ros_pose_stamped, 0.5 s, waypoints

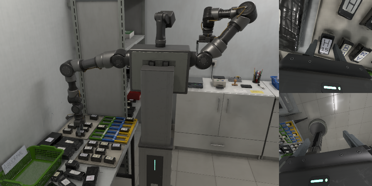R 339 -306 1389, 0 0 -100, 0 -100 0, 110. L 96 611 789, 0 -1 -100, 100 7 0, 52. Base. Camera -1336 -99 1729, 91 15 -37, 16 -99 -1
right_pose: {position: {x: 0.3390, y: -0.3062, z: 1.3887}, orientation: {x: 1.000, y: -0.001, z: 0.000, w: 0.000}}
right_gripper: {position: 0.1100}
left_pose: {position: {x: 0.0961, y: 0.6112, z: 0.7891}, orientation: {x: 0.682, y: 0.731, z: -0.003, w: 0.002}}
left_gripper: {position: 0.0523}
base: {forward: 0.0000, left: 0.0000, turn_left: 0.000}

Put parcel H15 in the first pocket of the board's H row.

right_pose: {position: {x: 0.3389, y: -0.3066, z: 1.3886}, orientation: {x: 1.000, y: -0.001, z: 0.000, w: 0.000}}
left_pose: {position: {x: 0.0961, y: 0.6112, z: 0.7839}, orientation: {x: 0.682, y: 0.731, z: 0.002, w: 0.000}}
left_gripper: {position: 0.0343}
